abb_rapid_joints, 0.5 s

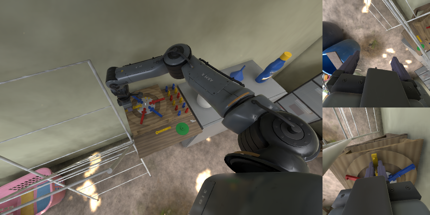R joints 84 28 -109 67 -68 3 74, 577 -243 128, 0 0 -100, 83 -55 0, 13. L joints 167 46 -126 128 -82 53 159, 320 250 554, 0 0 -100, 0 -100 0, 94. Torso joints 528. Base. Head -55 62. Camera 197 -53 834, 27 -39 -88, -82 -58 0
T_ROB_R: MoveAbsJ [83.7,28.1,-108.5,66.7,-68.2,3.0,73.8], vmax, fine, tool0;
T_ROB_R: g_MoveTo 12.9;
T_ROB_L: MoveAbsJ [167.3,45.7,-126.3,128.1,-82.2,53.5,158.8], vmax, fine, tool0;
T_ROB_L: g_MoveTo 94.0;
Set_torso [527.9];
Set_base [0.0,0.0,0.0];
Set_head [-54.7,61.7];

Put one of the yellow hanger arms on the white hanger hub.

T_ROB_R: MoveAbsJ [82.3,27.3,-108.8,65.0,-66.9,2.7,73.1], vmax, fine, tool0;
T_ROB_R: g_MoveTo 0.0;
Set_base [-0.1,0.3,0.0];
